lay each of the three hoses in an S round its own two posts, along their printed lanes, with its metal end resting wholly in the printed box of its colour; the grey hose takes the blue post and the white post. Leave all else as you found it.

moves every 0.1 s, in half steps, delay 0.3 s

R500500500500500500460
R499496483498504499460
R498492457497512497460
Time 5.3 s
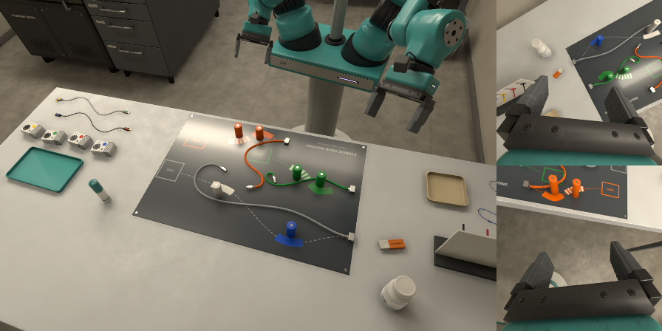C554 R488669487476568430404473507094 L566636376458571443441526576094

R496488429496520494460
R495486408494526494465
R495490401494530494500
R495492401494534494500
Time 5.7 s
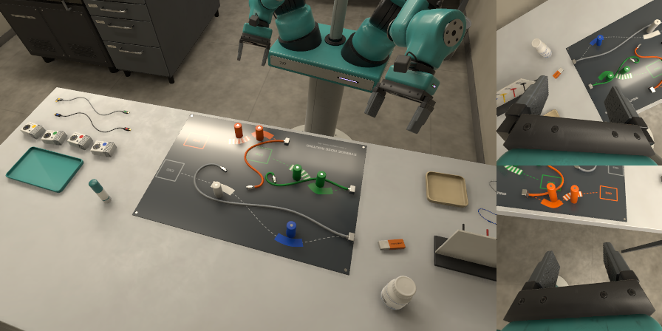C554 R487667478471567431404476516065 L566636376458571443441526576094

R495494401496536492500
R497498404498534493500
R495502408498534493500
R495504408499534491500
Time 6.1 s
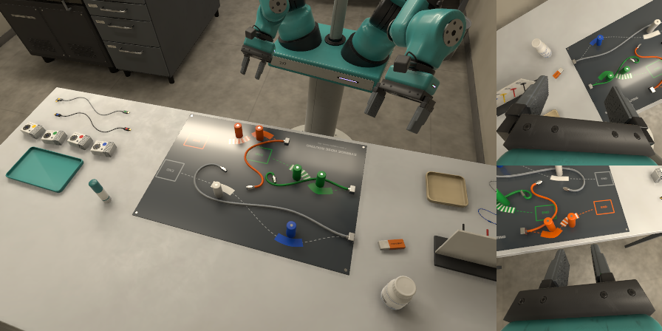C554 R486666456458566438411482541039 L566636376458571443441526576094

R495506408499534491500
R495510408499534491500
R497514404499534491500
R497516402499534491500
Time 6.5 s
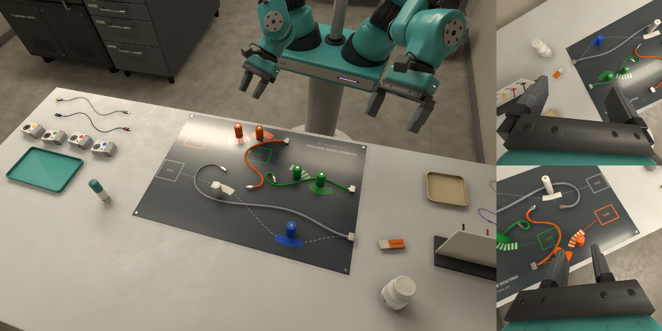C554 R485666436447569450424488563039 L566636376458571443441526576094

R498518400499532489500
R498522400497530491500
R496526399494530492500
R497528402494528492500
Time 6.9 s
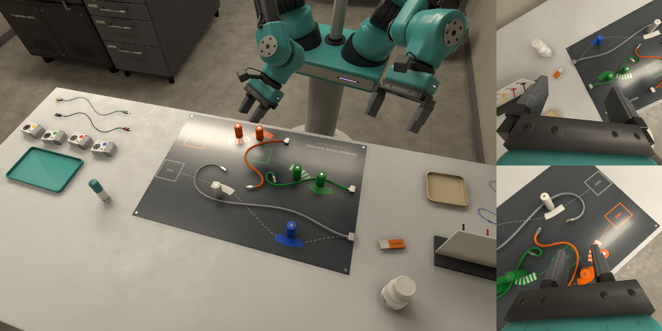C554 R484670414442573465442493581039 L566636376458571443441526576094

R498530406494524492500
R498530413494524494500
R498524432497522497500
R498518457501520498500
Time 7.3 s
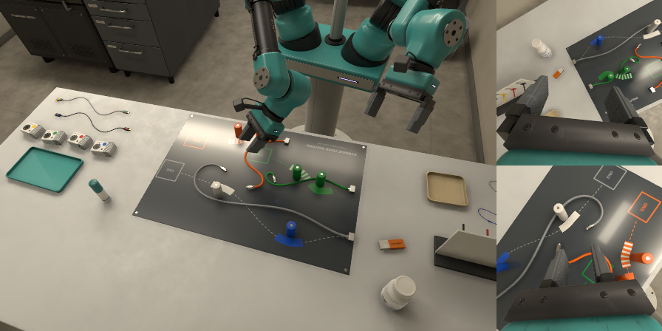C554 R484676392441577475461499592039 L566636376458571443441526576094

R497510478503516499500
R499506489502508501500
R501502496500504500500
hold
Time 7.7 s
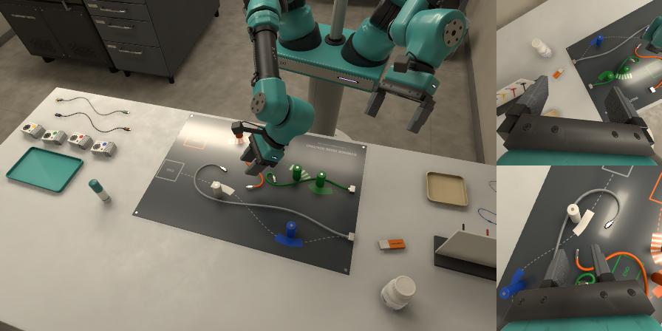C554 R483680382440578485476500597039 L566636376458571443441526576094

hold
R497516497500502500493
R494532492500506500500
R491550490500506500500
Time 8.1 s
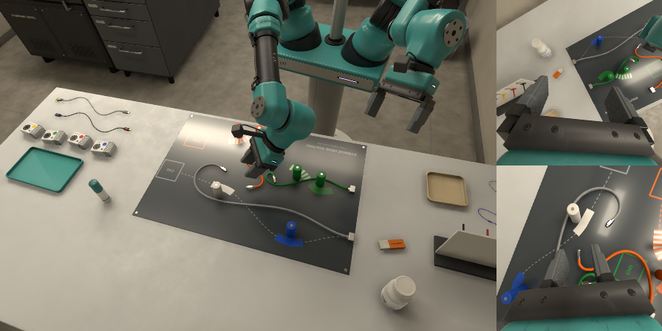C554 R484681381439578486478499597039 L566636376458571443441526576094

R489556490498506499500
R489552490498506499500
R492542491498506499500
R497530495
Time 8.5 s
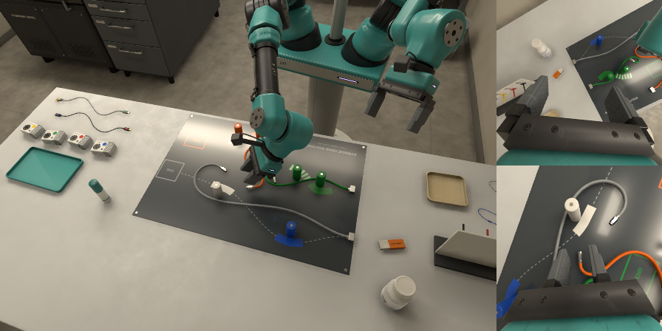C554 R482690379439579489482500598032 L566636376458571443441526576094

R499520497
R500512500500500500500
R500508500
R500504500
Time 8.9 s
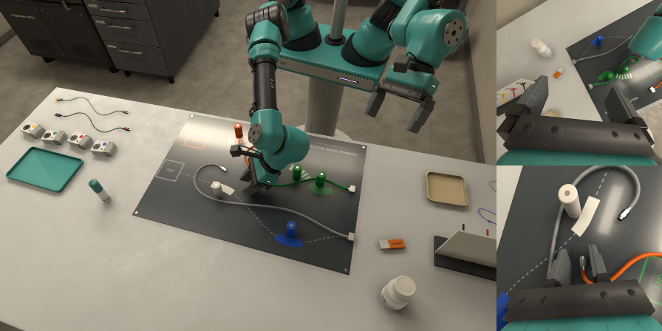C554 R481697378439579490485501599032 L566636376458571443441526576094

hold
R500500500500500500469
hold
hold
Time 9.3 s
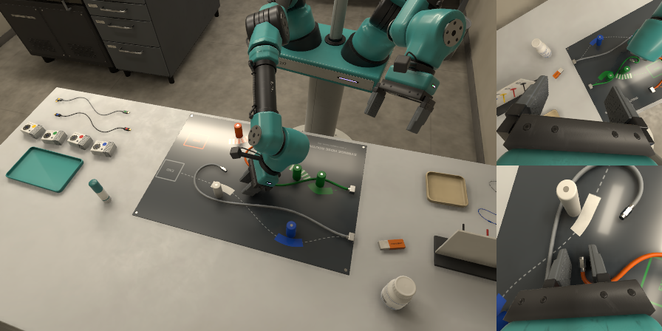C554 R481699378439579490485501599032 L566636376458571443441526576094

hold
hold
hold
hold
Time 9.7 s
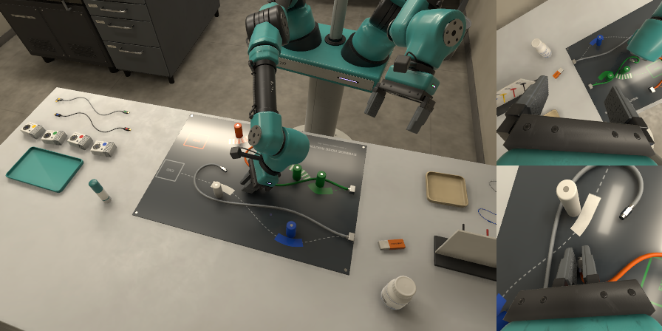C554 R481698378439579490485501599011 L566636376458571443441526576094

hold
R496486499502500501500
R492468499503498503500
R484446497504494506500
R478428497505492510500
R471414499508490513500
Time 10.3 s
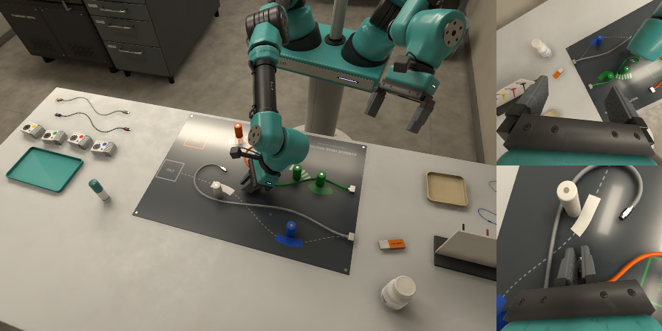C554 R480696378439578491485500599011 L566636376458571443441526576094

R466406501509488516500
R465404509511486518500
R466404518512486521500
R471408530513488519500
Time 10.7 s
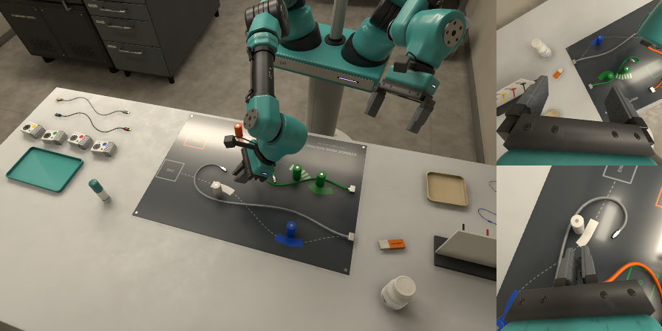C554 R475680377433574490478493597011 L566636376458571443441526576094

R474408540513492517500
R480418552513494513500
R486430565511496510500
R491444577510500508500
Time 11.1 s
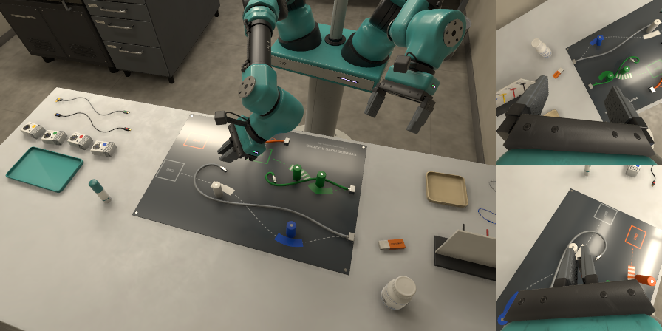C554 R468659383424564489470481594011 L566636376458571443441526576094

R494460587509502505500
R498468594504502501500
R508474596498504499500
R517478594496504499500
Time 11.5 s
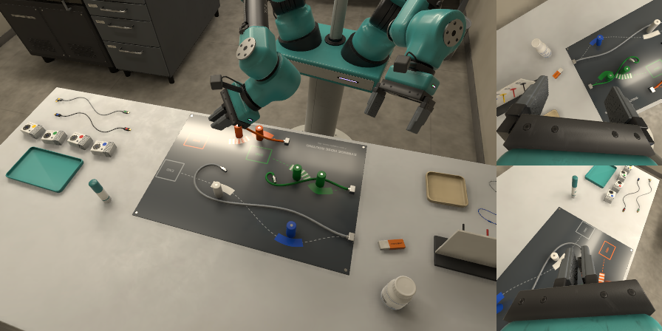C554 R465645398420559493470471591011 L566636376458571443441526576094

R526482593492502497500
R537486591491498495500
R540490587489498494500
R518510584491500495500
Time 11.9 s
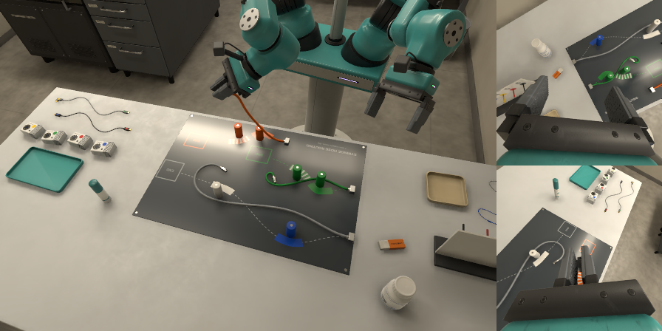C554 R467639419419559492471472592011 L566636376458571443441526576094

R493532582494502494500
R477550581496504492500
R473560575497506491500
R472568571501506490500
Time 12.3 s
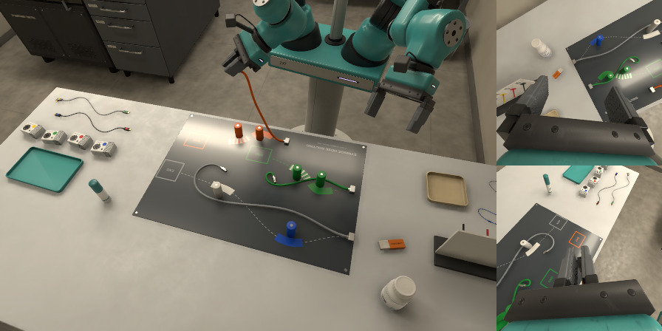C554 R473639438421560487469480593011 L566636376458571443441526576094

R476572566503504491500
R481578563508506490500
R484576554510508489500
R475558525508510490500
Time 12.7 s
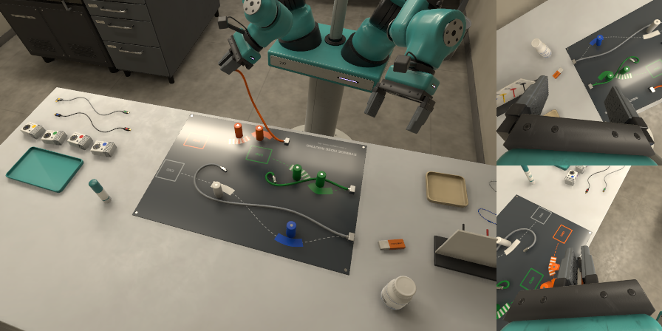C554 R467653454425565489471483594011 L566636376458571443441526576094

R462534494503512492500
R450514460499514497500
R443498437496516501500
R446490423496516501500
